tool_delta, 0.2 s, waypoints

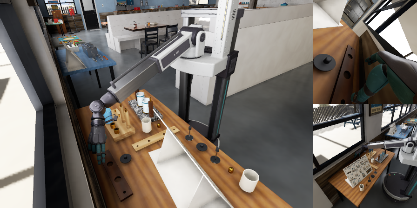R -282 613 538, -6 94 -33, 27 -31 -91, 93, tips 16 -10 122, 23 104 119, 6 105 123, -9 31 79, -18 33 71. Base. Camera 683, -2 53 85, 100 4 0

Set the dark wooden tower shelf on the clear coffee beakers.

R513519501500501499497t499507500i500495501m500494500r501500499l500500500 B500500500
